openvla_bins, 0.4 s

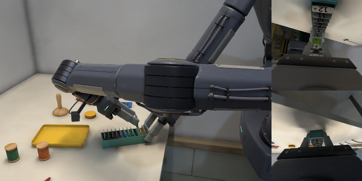R 34 134 789, -56 80 21, 23 39 -89, 43. L -10 79 751, 74 52 42, -23 -39 89, 37. Camera 460, 0 -92 -40

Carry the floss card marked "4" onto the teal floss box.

128 128 128 128 128 128 93 127 133 131 128 128 128 79
